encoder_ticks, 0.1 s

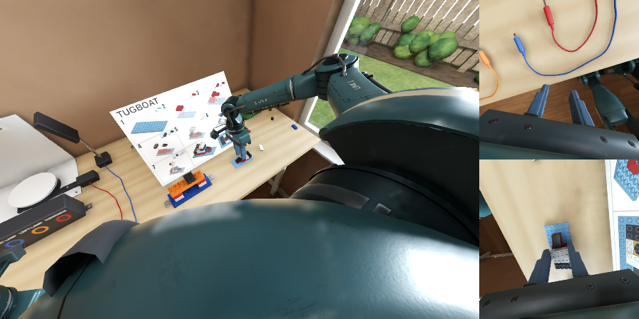R joints 78 52 -108 89 -88 75 -52, 418 -304 817, -25 0 -97, 97 -3 -25, 31. L joints 94 77 -124 132 70 -67 -153, 295 299 869, 0 -2 -100, -52 -85 2, 38. Torso joints 429. Base. Head -37 54. Camera 88 -45 1348, 47 -36 -80, -61 -79 0
2939,2635,824,3056,1048,2896,1459,31,3119,2921,635,3546,2848,1290,309,38,429,0,0,2048,1622,2657

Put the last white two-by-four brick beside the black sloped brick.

2932,2631,823,3049,1046,2889,1456,0,3119,2920,635,3546,2848,1290,309,38,429,0,0,2048,1623,2656
